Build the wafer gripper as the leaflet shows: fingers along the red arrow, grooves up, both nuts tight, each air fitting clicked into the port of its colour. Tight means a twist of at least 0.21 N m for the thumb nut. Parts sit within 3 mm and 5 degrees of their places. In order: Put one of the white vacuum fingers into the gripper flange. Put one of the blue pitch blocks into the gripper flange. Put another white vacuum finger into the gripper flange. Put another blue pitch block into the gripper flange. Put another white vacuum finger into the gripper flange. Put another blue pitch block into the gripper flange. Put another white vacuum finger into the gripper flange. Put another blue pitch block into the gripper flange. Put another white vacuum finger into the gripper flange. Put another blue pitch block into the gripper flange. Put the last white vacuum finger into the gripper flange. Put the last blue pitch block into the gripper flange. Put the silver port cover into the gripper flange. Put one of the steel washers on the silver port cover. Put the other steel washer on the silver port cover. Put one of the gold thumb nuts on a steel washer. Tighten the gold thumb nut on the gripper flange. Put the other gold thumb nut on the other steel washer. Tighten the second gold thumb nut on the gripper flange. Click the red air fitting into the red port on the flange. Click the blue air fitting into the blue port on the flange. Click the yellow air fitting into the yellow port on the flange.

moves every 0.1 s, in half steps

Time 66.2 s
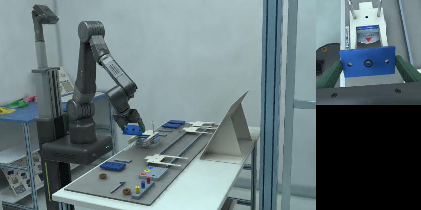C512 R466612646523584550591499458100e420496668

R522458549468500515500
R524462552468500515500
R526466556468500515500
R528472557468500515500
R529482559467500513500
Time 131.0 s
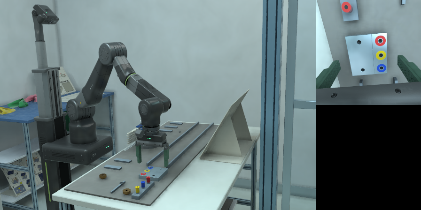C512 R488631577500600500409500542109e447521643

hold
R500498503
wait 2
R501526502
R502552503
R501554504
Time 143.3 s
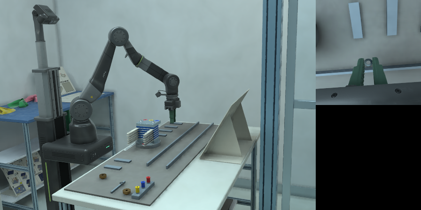C512 R514622710500600500542500591015e447503712

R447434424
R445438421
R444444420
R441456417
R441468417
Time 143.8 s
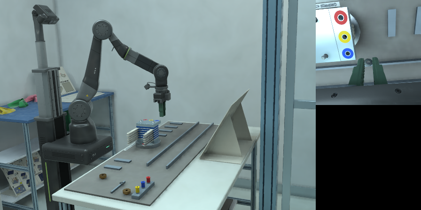C512 R500608689500600500542500591015e429494702

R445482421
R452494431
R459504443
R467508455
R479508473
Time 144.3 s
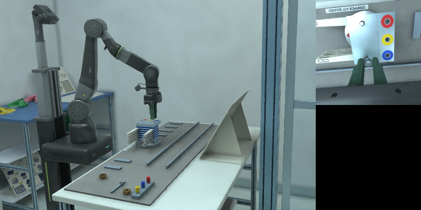C512 R489608673500600500542500591015e421491697

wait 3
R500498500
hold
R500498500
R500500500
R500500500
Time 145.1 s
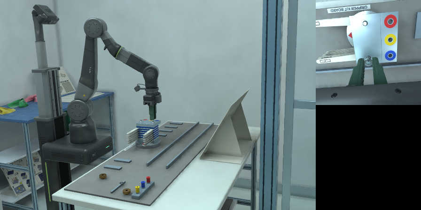C512 R489608673500600500542500591015e421491696

hold
hold
R498506501
R498512501
R498514501
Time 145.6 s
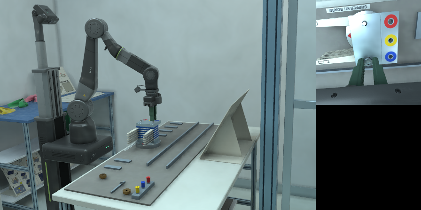C512 R489610673500600500542500591015e422491696

R497512500
hold
hold
R500500500
hold
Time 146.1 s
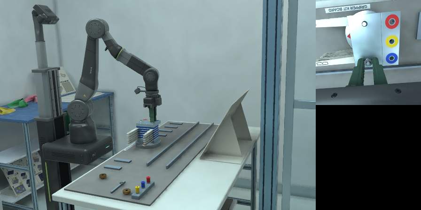C512 R489611673500600500542500591015e424492696

hold
R497500500
R497504500500500500511
R500506500
R500506500
hold
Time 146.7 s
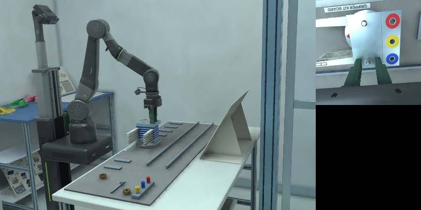C512 R489613673500600500542500591025e425492696

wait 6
R496500501
hold
hold
hold
R497474493500502500494
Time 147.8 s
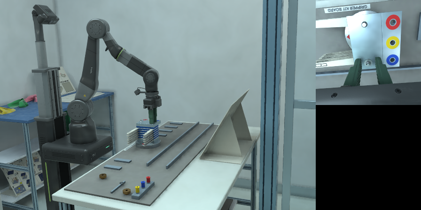C512 R489613673500600500542500591026e424492696

R493450482500508500500
R486448457502518499500
R479464432500526500500
R474486413500532500500
R472504407500536500500
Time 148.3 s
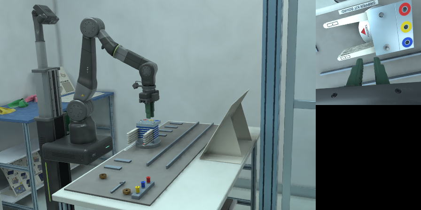C512 R485603659500600500558500581020e418490693

R472518404500538500500
R472526404497538500500
R472532404497538500500
R474534406498536501500
R474532406498536501500
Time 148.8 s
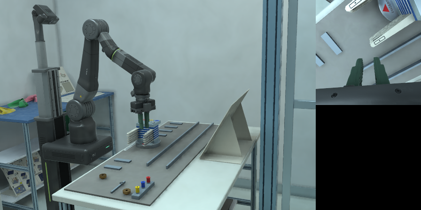C512 R478610634500600500582500557020e424494682

R471532406498538501500
R471530406499538498500
R472528404499538498500
R472526407498538501500
R472526407498536501500
